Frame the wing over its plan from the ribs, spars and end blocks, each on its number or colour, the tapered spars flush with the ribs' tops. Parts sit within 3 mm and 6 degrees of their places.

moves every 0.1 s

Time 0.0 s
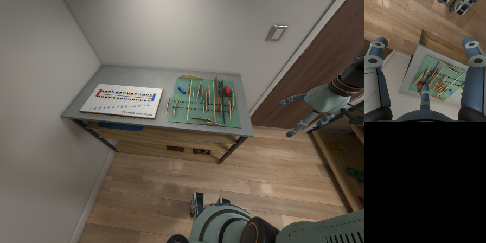C557 R606595315501600500402501521142t500418647i571541647m429541647e557507248

hold
R500496500
R500488501e500489500
R500479502501500500500e501478500
R501476503e501472500
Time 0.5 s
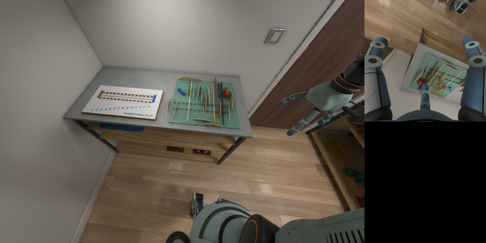C557 R606594316501600501402500521142t500418647i571541647m429541647e557508248

R501480502e502474501
R500485499e502476502
R499494497499500500500e502485502
hold
R499503498
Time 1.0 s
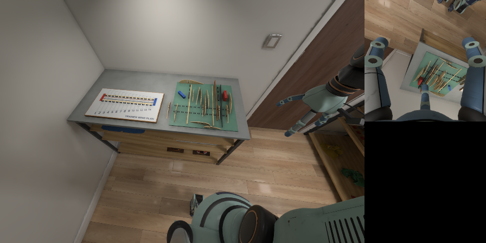C557 R606597316500600500402500521142t500418647i571541647m429541647e558506248

hold
hold
hold
B501501500
B502503500
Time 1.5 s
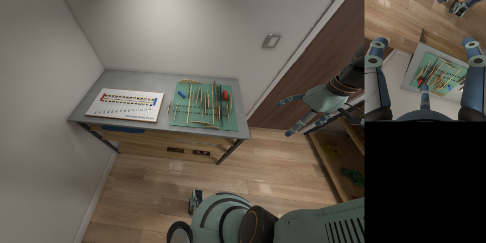C557 R606596316500600500402500521142t500418647i571541647m429541647e558506249

B503506501
B504510501
B505513502
B507516502
B508519502
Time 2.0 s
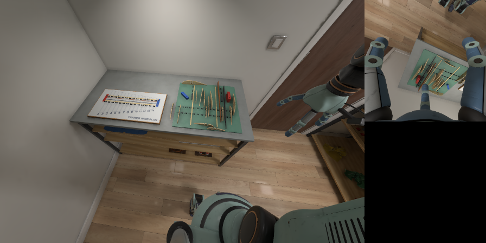C557 R606596316500600500402500521142t500418647i571541647m429541647e559506248

B509521503
B510524503
B512527503
B513528504
B513530504
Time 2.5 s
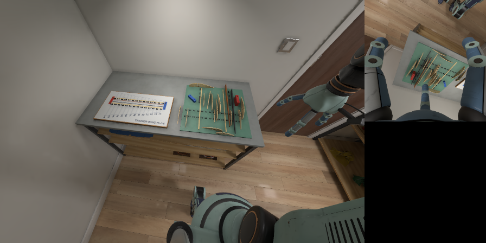C557 R606596316501600500402500521142t500418647i571541647m429541647e560506248

B514533504
B515535504
B515536505
R500500501 B516537505
B516538505
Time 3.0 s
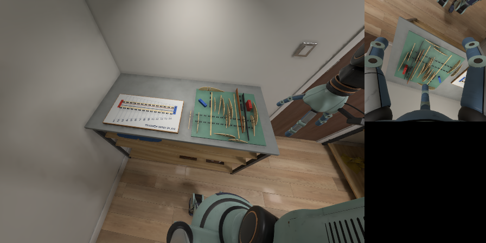C557 R606596316500600500402500521142t500418647i571541647m429541647e560506248

B516538505
B517539505
B517540505
B517540505
B517538505
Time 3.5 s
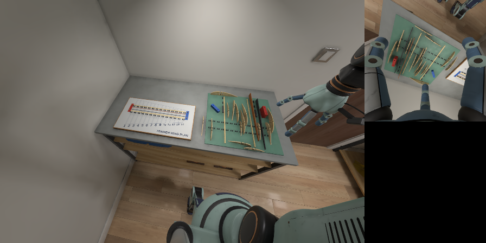C557 R606596316501600500402501521142t500418647i571541647m429541647e561506247

B517537505
B516537504
B515536504
B515535504
B514533504
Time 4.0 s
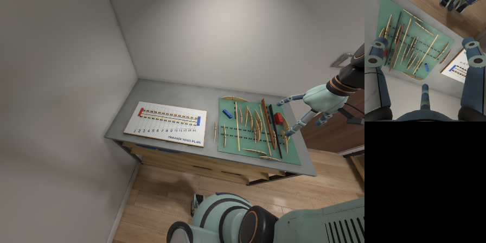C557 R606596316501600500402501521142t500418647i571541647m429541647e560506248

B513531504
B512529504
B512527504
B511524503
B509522503
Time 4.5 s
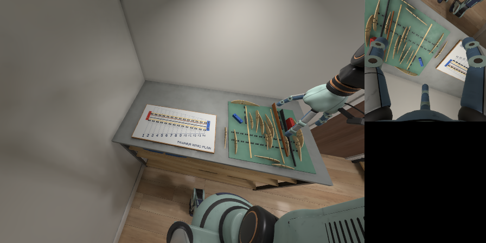C557 R606596316501600500402501521142t500418647i571541647m429541647e560506248

B508519502
B507516502
B506513502
B505510501
B503507501
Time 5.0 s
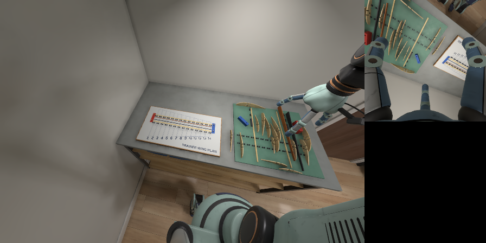C557 R606596316501600500402501521142t500418647i571541647m429541647e559506248

B501504501
hold
hold
hold
hold
